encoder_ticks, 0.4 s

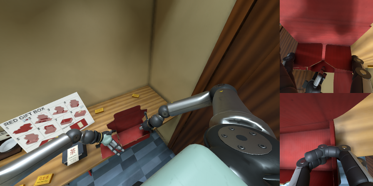R joints 63 68 -106 119 -29 -38 -144, 454 -276 828, 42 11 -90, -9 -98 -16, 6, tips 0 6 134, 23 -22 97, 0 30 147, -23 31 146. L joints 62 24 -97 83 -36 7 -45, 479 -75 821, -8 -67 -74, 99 -11 0, 126, tips 0 71 147, 23 -103 129, 0 -83 143, -23 -103 128. Torso joints 813. Base. Camera 126 -46 1548, 64 -39 -66, -52 -86 0
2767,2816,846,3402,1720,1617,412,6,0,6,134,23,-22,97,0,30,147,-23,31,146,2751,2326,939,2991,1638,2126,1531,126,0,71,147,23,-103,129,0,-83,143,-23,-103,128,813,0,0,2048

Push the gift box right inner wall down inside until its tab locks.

2788,2747,825,3387,1633,1530,488,0,0,17,125,23,-21,98,0,17,146,-23,15,142,2750,2325,937,2989,1638,2125,1530,121,0,61,151,23,-102,129,-1,-66,149,-23,-103,128,813,0,0,2048
